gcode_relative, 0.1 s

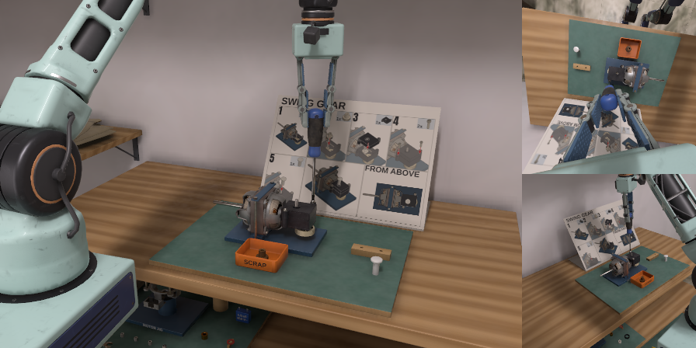R 564 -258 290, -1 -2 -100, -33 94 -2, 31. Base. Camera -453 -464 533, 90 29 -34, 30 -95 0

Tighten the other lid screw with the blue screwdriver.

G91 G1 X-0.2 Y0.0 Z4.0 A-0.2 B0.0 C2.0 S0.0
